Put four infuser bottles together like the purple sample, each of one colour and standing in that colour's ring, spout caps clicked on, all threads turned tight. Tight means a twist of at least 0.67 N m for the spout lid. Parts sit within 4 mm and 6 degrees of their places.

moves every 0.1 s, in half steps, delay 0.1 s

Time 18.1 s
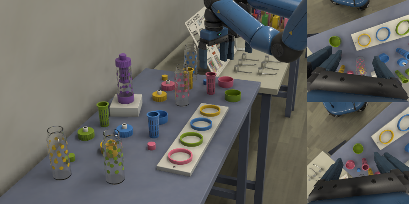C526 R578650648500600500422500438094e653602622 L551650629500600500422500438094e599614569

hold
R509478505503506507500 L497476497506494504500
R521444515509516516496 L491440493514484514495
R543430526512522519500 L482424481521478520500
R564436537514522518495 L473428466521478520500
R578448544514518514500 L462434449519478520500
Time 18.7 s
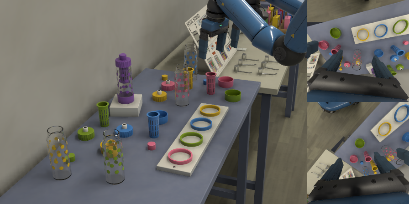C526 R586637654487599509414494449089e662610621 L547636625487598513431500427089e600617565

R584460548515516509500 L451442433517476521496
R587470551514516507500 L445454423515478520500
R590476552513514506500 L442466416512480519500
R590480552512512504500 L441476412512482519500
R592484551512510504497 L441482412509482518497
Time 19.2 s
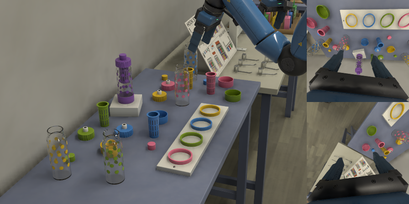C526 R610628667481595523409492460089e678618621 L532624604465591522447500415085e602621553

R595486552512510504500 L442486411509484516500
R595488552512510502496 L442490409509486516500
R594488551511510500500 L456496434505490513500
R596488550510510498500 L480498471
R596488552508510499500
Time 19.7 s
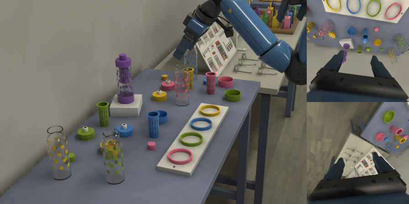C526 R636624681482592534406493467085e691622620 L520622585453585523456501410082e603622545

R595492552508510499500
R596494552510510498500
R596494550510508498500
R595494548510508498497
R594496551508508499500
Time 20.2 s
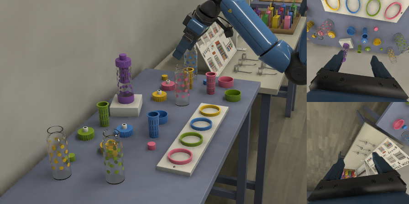C526 R662622695485589543403496475085e701624619 L520622585453585523457500410082e603622545

R594496551507508497500
R596498552509508496500
R596498550507508497500
R596498550507508497500
R571498536507506497500
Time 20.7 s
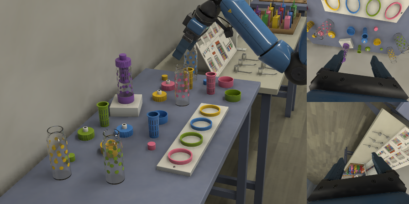C526 R688622709490586550402499481082e707624621 L520622585453585523457500410082e603622545

R530500516
hold
hold
hold
hold
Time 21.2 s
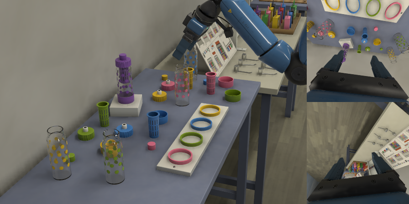C526 R692622711491585552402500483082e708624621 L520622585453585523457500410082e603622545

R502500499 B501501501
L502500499 B504504508
B510510519
B516518532
B522525543
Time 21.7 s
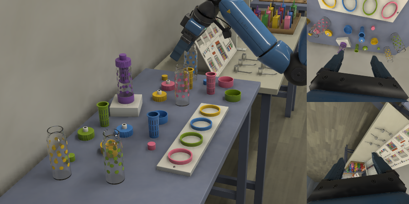C526 R679622712488585551403500477082e698624623 L514621577451585520462500408082e598623541

B527531552
B530535559
B532537563
B532537565
B531537564
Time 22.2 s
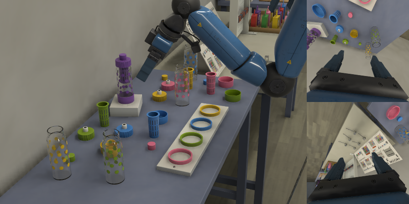C526 R616622706477585547410500456082e656624624 L486622537448585509483500401082e577622522

B529535560
B527531554
B523525546
B518519534
B512512522
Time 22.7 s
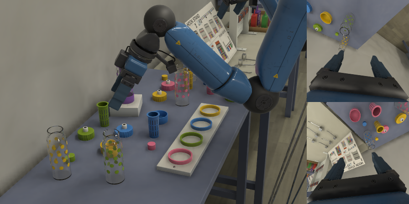C526 R567622690469585542420501440082e622624618 L470623500448585499502500400082e564622503

B505505510
hold
hold
hold
hold
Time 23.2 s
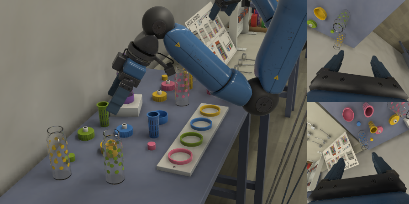C526 R564622689468585541421500438082e620624617 L471621497447585498504500400082e563622501

hold
hold
hold
hold
E499500
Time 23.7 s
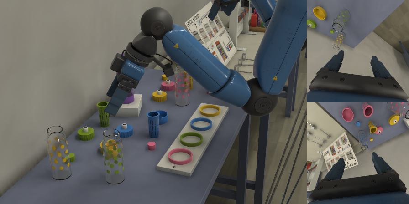C526 R563622689468585541421500438082e620624617 L470622497448585498504500400082e563623501

E483500
E455501
E424502
E405502
E406502
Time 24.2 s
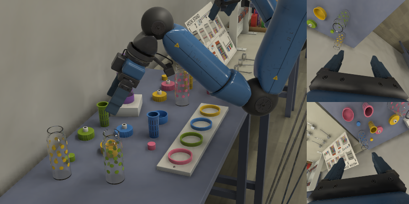C526 R563622689468585541421500438082e620624617 L470622497448585498504500400082e563623501

E429501
hold
hold
hold
hold
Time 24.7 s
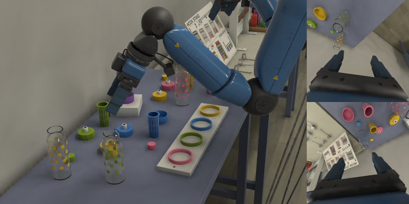C526 R563622689468585541421500438082e620624617 L471622497448585498504500400082e563623501

hold
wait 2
R508540479493498494500 L500518541501508497500
R517582458484496487500 L499538583499518494500
R520598450480494485500 L502544600499522492500
R520596450482494484500 L503542599499522492500
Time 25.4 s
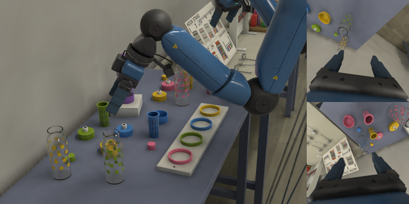C526 R566633683473590534423500437082e624626611 L471627509450587502495500400082e565623504

R520594450483494486500 L505544598499522492500
R520594450481494486500 L507544597501522493500
R520594450482494484500 L509542596501520493500
R520592450482494484500 L513542597499520492500
R520594450482494484500 L515542596499522492500
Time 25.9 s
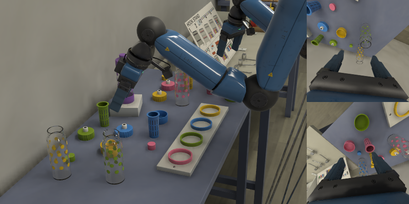C526 R571660669485598517427501432082e631626602 L472639536458590510476500403082e565623510

R519592453482494484500 L517544595499522492500
R520592450482494484500 L520544596499522492500
R519584453485494485500 L523542594498522494500
R513552470492496491500 L525542594498522494500
R505516491 L526542591497522493500
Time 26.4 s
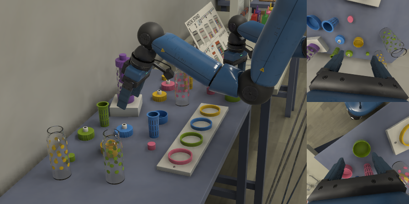C526 R576685656500600501430501428082e634626600 L478652562467593515456499410082e563621517

L528542590497522493500
L533542591497522493500
L534542590497522493500
L536542589498522494500
L538542588498522494500
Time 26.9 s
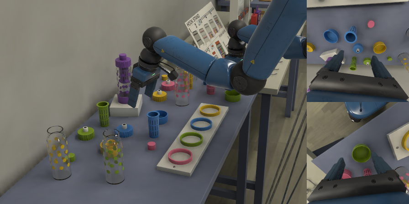C526 R576685656500600501431501428082e634626600 L485663585477596517440500420082e561619526

L539542586495520493500
L538544577496518495500
L538550573496518495500
L538560568496518495500
L534560564498516496500
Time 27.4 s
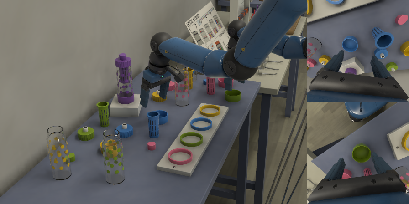C526 R576685656500600501431501428082e634626600 L497677610485598516425500434082e557611542

L523538538499510498500
L507510512
hold
hold
hold
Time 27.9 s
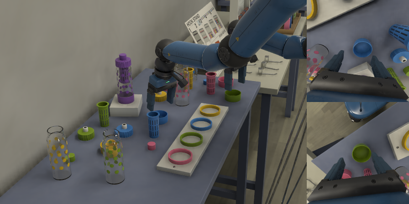C526 R576685656500600501431500428082e634626600 L501684617488598516421500439082e556608546

hold
hold
L497500499
hold
hold
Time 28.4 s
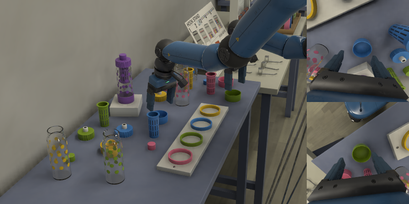C526 R576685656500600501431500428082e634626600 L500684617488598516421500439082e555608546

hold
L495498493
L490502487
L491520489
L498536494
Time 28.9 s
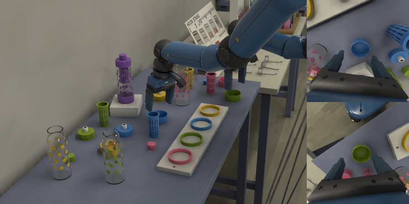C526 R576685656500600501431500428082e634626600 L499684615488598516421500439082e555608545

L500540500
L501536502
L500522500
hold
hold
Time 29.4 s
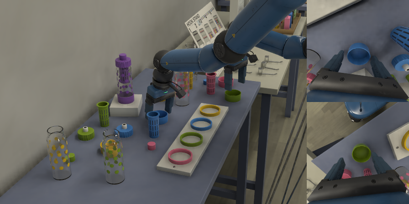C526 R576685656500600501431500428082e634626600 L499694615488598516421500439082e552605548

hold
hold
hold
L500500500500500500473
hold
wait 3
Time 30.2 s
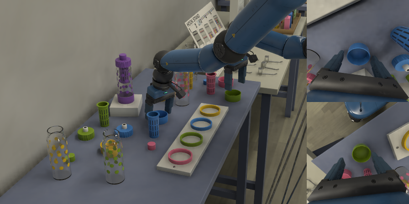C526 R576685656500600501431500428082e634626600 L499694615488598516421500439068e552605548

hold
hold
hold
L502490499500500500490
L502474499
L507462497
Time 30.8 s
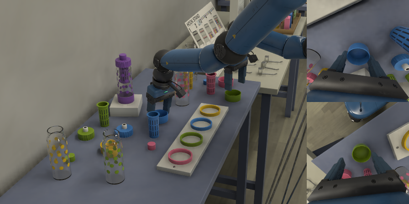C526 R576685656500600501431500428082e634626600 L499691615488598516421500439063e554606547

L518456492500502500500
L538466482500504500500
L555480472500506500500
L569488464499508498500
L577490460499510498500
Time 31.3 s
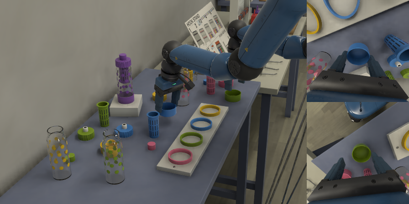C526 R576685656500600501431500428082e634626600 L510683609488598517419500442063e565617535

L581494461500510500500
L581498461500508500500
L580498459499508498500
L580498459499510498500
L563500469500508500500
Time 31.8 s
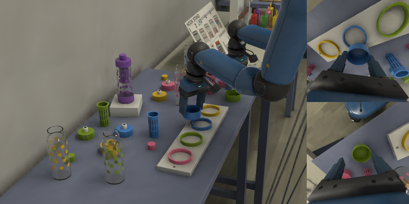C526 R576685656500600501431500428082e634626600 L530682599490598517414500448063e577623522

L529502485
hold
hold
hold
hold
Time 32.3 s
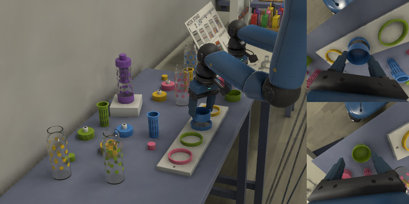C526 R576685656500600501431500428082e634626600 L536682596490598518413500451063e582625516

hold
L502498499
L502498499
hold
hold
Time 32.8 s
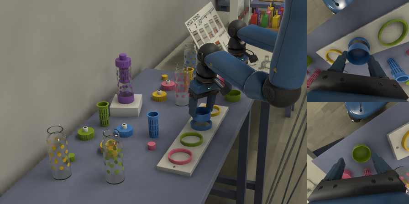C526 R576685656500600501431500428082e634626600 L536682596490598518413500451063e582625516

R492500491 L500514500
R484502483 L502528499
R488518488 L500528500
R497536497 L500522500
R498542501 L500518500
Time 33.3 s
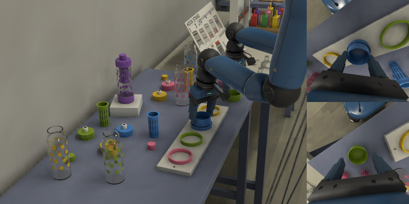C526 R574689654500600501431501428082e633626600 L536687596490598518413500451063e582625516

R500536500 L500514500
R500522500 L500508500
hold
hold
hold
hold
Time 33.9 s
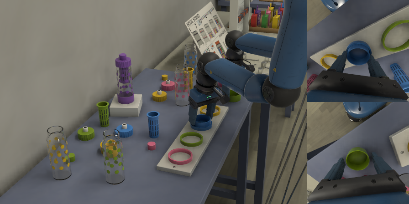C526 R574695654500600501431500428082e633626600 L536690596490598518413500451063e581625516

R500500500500500500473 L500500500500500500519
hold
hold
R500498500
hold
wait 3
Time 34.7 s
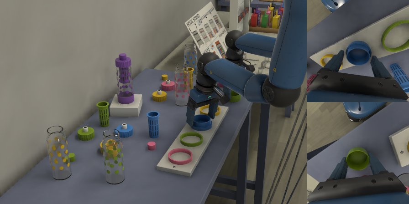C526 R574694654500600501431500428063e633626600 L536690596490598518413500451082e581625516

R500496500500500500490 L500494500
R500482500 L500472500
R499466498 L499452498
R491458484500494500500 L487446495500496500500
R481458467500488500500 L468454487500492500500
R468468440497480499500 L442464477503488501500
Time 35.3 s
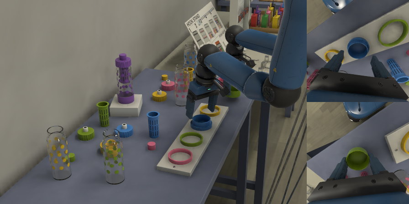C526 R573687652500600501433501426063e634626600 L534680595490598518414500449082e581625516

R454482418497472499500 L422474471503484503500
R447488407500466500500 L410478467503480503500
R446488406498466501500 L407478466503480503500
R447486407498466501500 L411482466503480503500
R445486408498466501500 L411488466502480506500
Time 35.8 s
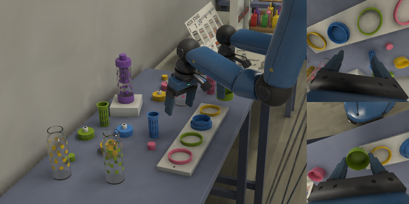C526 R560682629500600501456501410063e634626601 L512673586485597519424501435082e574624518

R444488406498466501500 L411492465502480506500
R446488406498466501500 L408492463504480505500
R447490407498466501500 L408494463504480505500
R445494408498468501500 L409500465502480504500
R444498406498466501500 L417510468502480504500
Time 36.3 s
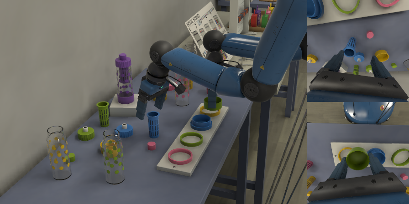C526 R545679603500600501487501401063e624626601 L486671577478596519437501422082e563621520

R446500406498466501500 L426522471502482506500
R446500406498466501500 L426536471502484506500
R447502407498466501500 L424544470502484504500
R449512411498468501500 L421548469502482504500
R453522422500472500500 L424544470502482506500
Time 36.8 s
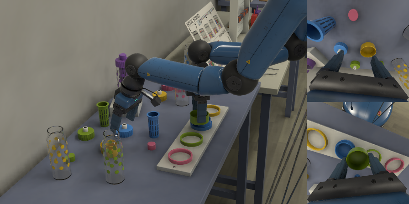C526 R531680578500600500519500402063e607623595 L465680568472595516451501413082e550615522

R470518452500484500500 L455526480
R491506484498494501500 L487508495
hold
R503498503
hold
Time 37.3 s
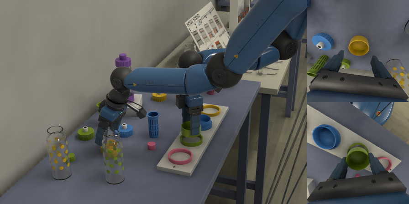C526 R526683569500600500530500404063e602621592 L456685565469594515457500410082e545612523

hold
R496500500 L498502501500498500500
hold
hold
hold
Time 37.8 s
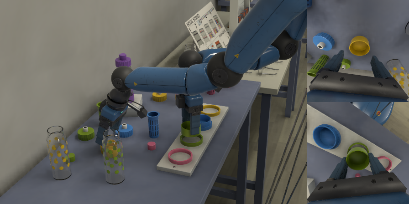C526 R525683569500600500530500404063e602621592 L456685565469594515458500409082e545612523

R502514499 L502518499
R504528498 L501538497
R501528497 L499538498
R500524500 L500530500
R500518500 L500516500
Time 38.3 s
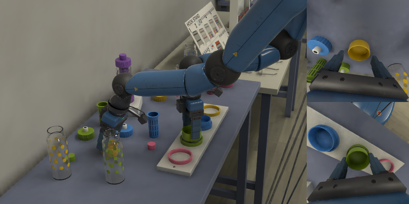C526 R526688569500600500529500404063e602621592 L456692565469594515458500409082e543610524

R502514499
R502508499
hold
hold
hold
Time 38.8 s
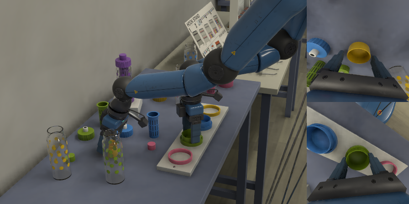C526 R526690569500600500529500404063e602621592 L456693565469594515458500409082e543610524

R500502500500500500519 L500500500500500500473
hold
hold
hold
R500500500
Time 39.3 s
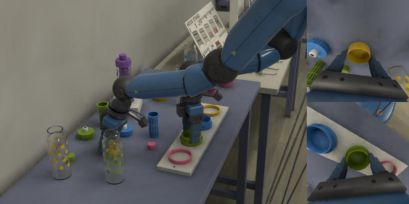C526 R526691569500600500529500404076e602621592 L456693565469594515458500409064e543610524

hold
R500484500 L500490500500500500490
R500456500 L500474500
R504442509500504500500 L511456506500504500500
R510446524500508500500 L528446519500508500500
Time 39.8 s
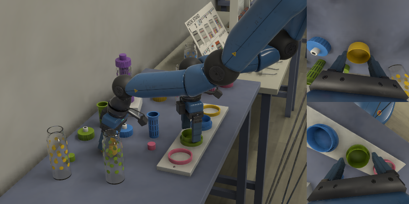C526 R526686569500600500530500404082e602621592 L456691565469594515457500409063e544611524

R520462546500514500500 L548442531500512500500
R529480572500522500500 L567438543500516500500
R537492591500526500500 L576436550499518498500
R539494596500528500500 L579436551499520498500
R538494597502530499500 L579450551500520500500
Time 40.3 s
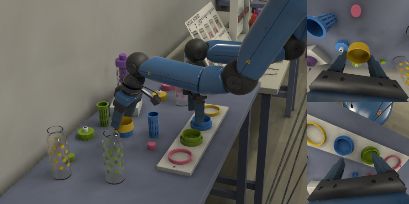C526 R533677587499600500511500401082e614624599 L472672575471594519445500416063e559619522

R538494597502530499500 L576472550500520500500
R538494597502530499500 L579490551499520498500
R538494597501530497500 L587498556499522498500
R538494597500530500500 L593502558500524500500
R538494599500530500500 L593504558502524499500
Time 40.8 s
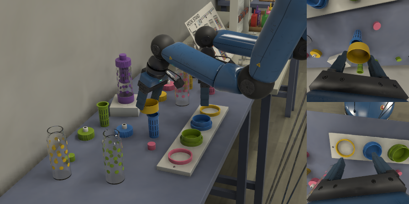C526 R543675614500600500482500402082e623626603 L495667590475594524430500429063e569622522

R540494598502530499500 L590510557502522499500
R538494599502530499500 L588520558500522500500
R538492599502528499500 L589530555500522500500
R536492600502528499500 L589532555502524499500
R536494598502530499500 L590530557501524497500
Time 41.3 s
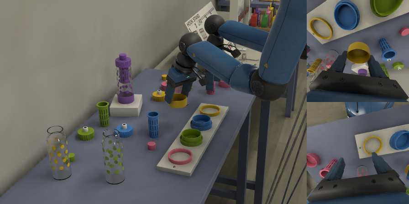C526 R554674641500600499456499410082e625626605 L520672605481594529416499445063e576623523

R536494600502530499500 L590530557499522498500
R538494599502530499500 L590530557500522500500
R538494599502530499500 L592530556502524499500
R538494599502530499500 L571522543502518499500
R536496600502530499500 L533510521
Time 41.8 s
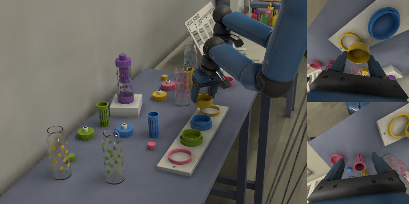C526 R565672667499600500432499427082e621625613 L545681621488594532406500465063e580622528

R531508587502526499500
R525524568502520499500
R518548551501514497500
R512572538502510499500
R510564522502506499500
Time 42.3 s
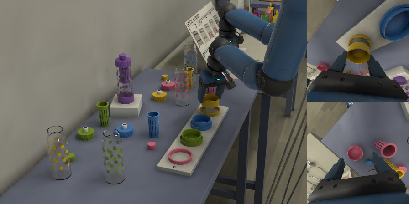C526 R572678686500600500419500441082e618623621 L547681622488594533406500466063e580622528

R504532509
hold
hold
hold
hold
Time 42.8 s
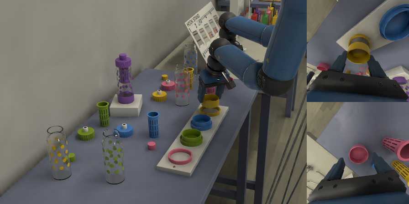C526 R573686689500600500418501443082e617623623 L547681622488594533406500466063e580622528

R499520498 L502514499
R499538498 L501528497
R499538498 L501530497
R500528500 L499524498
R500516500 L500518500
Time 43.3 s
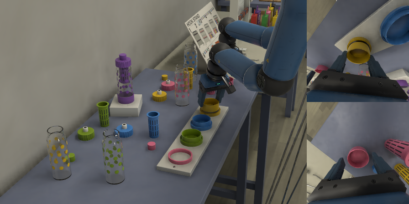C526 R573692689501600500418501443082e617622623 L547686622488594532406500466063e580622528

L500514500
hold
hold
hold
hold
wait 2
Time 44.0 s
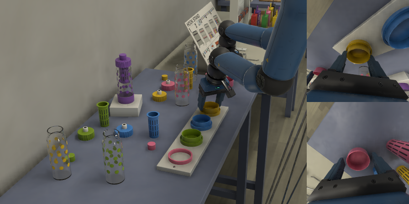C526 R573694689500600500418501443082e617622623 L547689622488594533406500466063e580622528

R502498499
hold
hold
R500500500
R500500500500502500473 L500502500500502500519
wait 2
